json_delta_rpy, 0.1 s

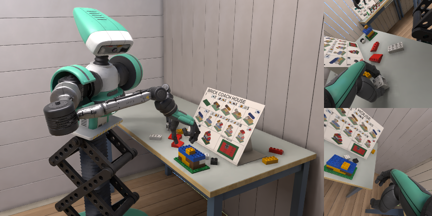R 519 -150 961, 0 1 -100, 79 61 1, 44, tips 15 17 124, 24 77 125, 6 77 125, -10 40 66, -22 39 60. L 228 398 791, -1 0 -100, -68 73 0, 25, tips 15 -25 124, 23 -66 125, 7 -65 125, -9 -40 61, -21 -40 55. Base. Camera 894 -1172 1426, -40 87 -30, 91 41 -1

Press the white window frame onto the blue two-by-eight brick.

{"left": {"position": {"x": 4.6, "y": -6.1, "z": 8.1}, "rotation": {"roll": 0.0, "pitch": 0.0, "yaw": -0.5}, "grip": 0.11, "thumb": {"thumb_x": -0.1, "thumb_y": 2.3, "thumb_z": 1.4}, "index": {"index_x": 0.1, "index_y": -1.3, "index_z": 0.5}, "middle": {"middle_x": -0.3, "middle_y": -1.3, "middle_z": 1.4}, "ring": {"ring_x": 0.0, "ring_y": 0.1, "ring_z": -1.5}, "little": {"little_x": -0.3, "little_y": -0.1, "little_z": -1.3}}}
